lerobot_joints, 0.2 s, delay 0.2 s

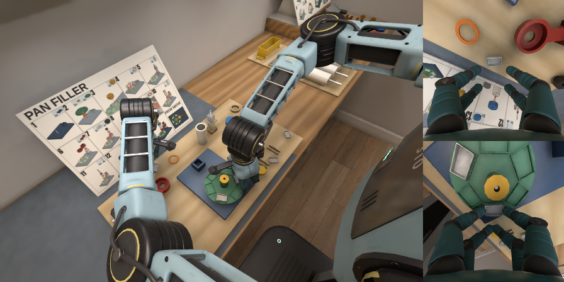R joints 81 12 -105 105 -103 85 -56, 343 -7 57, 0 -16 -99, 88 -47 8, 26, tips 19 -20 131, 19 22 131, -19 5 132, -19 -7 131. L joints 59 16 -59 61 -137 88 157, 606 148 55, 16 10 -98, -52 86 0, 40, tips 18 28 131, 19 -28 131, -19 -28 131, -19 28 131. Torso joints 717. Base. Camera 204 262 608, 43 -43 -79, -74 -67 -3
{"right_j1.pos": 81.1, "right_j2.pos": 12.3, "right_j3.pos": -105.2, "right_j4.pos": 104.9, "right_j5.pos": -102.8, "right_j6.pos": 85.1, "right_j7.pos": -56.1, "right_grip.pos": 23, "right_thumb_x.pos": 18.7, "right_thumb_y.pos": -19.7, "right_thumb_z.pos": 130.9, "right_index_x.pos": 18.6, "right_index_y.pos": 22.3, "right_index_z.pos": 130.8, "right_middle_x.pos": -18.6, "right_middle_y.pos": 4.7, "right_middle_z.pos": 131.6, "right_ring_x.pos": -18.6, "right_ring_y.pos": -7.0, "right_ring_z.pos": 131.5, "left_j1.pos": 58.8, "left_j2.pos": 15.6, "left_j3.pos": -58.8, "left_j4.pos": 60.9, "left_j5.pos": -136.7, "left_j6.pos": 88.2, "left_j7.pos": 157.1, "left_grip.pos": 36, "left_thumb_x.pos": 18.4, "left_thumb_y.pos": 28.4, "left_thumb_z.pos": 130.9, "left_index_x.pos": 18.6, "left_index_y.pos": -28.3, "left_index_z.pos": 130.8, "left_middle_x.pos": -18.6, "left_middle_y.pos": -28.2, "left_middle_z.pos": 131.3, "left_ring_x.pos": -18.6, "left_ring_y.pos": 28.1, "left_ring_z.pos": 131.0, "t1.pos": 717.0, "forward.pos": 0.0, "left.pos": 0.0, "turn_left.pos": 0.0}

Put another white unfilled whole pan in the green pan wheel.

{"right_j1.pos": 79.3, "right_j2.pos": 20.4, "right_j3.pos": -104.4, "right_j4.pos": 110.6, "right_j5.pos": -106.1, "right_j6.pos": 76.8, "right_j7.pos": -58.2, "right_grip.pos": 21, "right_thumb_x.pos": 18.7, "right_thumb_y.pos": -19.7, "right_thumb_z.pos": 130.9, "right_index_x.pos": 18.6, "right_index_y.pos": 21.9, "right_index_z.pos": 130.8, "right_middle_x.pos": -18.6, "right_middle_y.pos": 3.8, "right_middle_z.pos": 131.2, "right_ring_x.pos": -18.6, "right_ring_y.pos": -6.0, "right_ring_z.pos": 131.0, "left_j1.pos": 58.8, "left_j2.pos": 15.6, "left_j3.pos": -58.8, "left_j4.pos": 60.8, "left_j5.pos": -136.7, "left_j6.pos": 88.2, "left_j7.pos": 157.1, "left_grip.pos": 37, "left_thumb_x.pos": 18.4, "left_thumb_y.pos": 29.0, "left_thumb_z.pos": 130.9, "left_index_x.pos": 18.6, "left_index_y.pos": -28.6, "left_index_z.pos": 130.9, "left_middle_x.pos": -18.6, "left_middle_y.pos": -28.3, "left_middle_z.pos": 131.3, "left_ring_x.pos": -18.6, "left_ring_y.pos": 28.3, "left_ring_z.pos": 131.0, "t1.pos": 717.0, "forward.pos": 0.0, "left.pos": -0.1, "turn_left.pos": 0.0}
